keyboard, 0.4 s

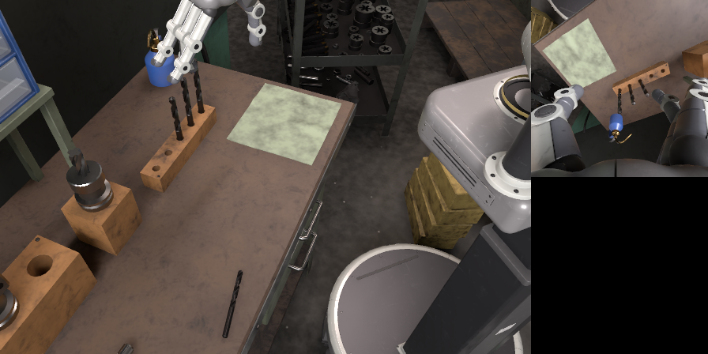R -80 476 718, 0 100 0, -80 0 -60, 120, tips 0 -75 176, 30 119 162, 0 68 178, -30 119 162. Camera 1614, 0 76 65, 100 0 0

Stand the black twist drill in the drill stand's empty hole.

> d4 f25 s51 q16 x29 thumb 0 10 1 middle 0 -16 0
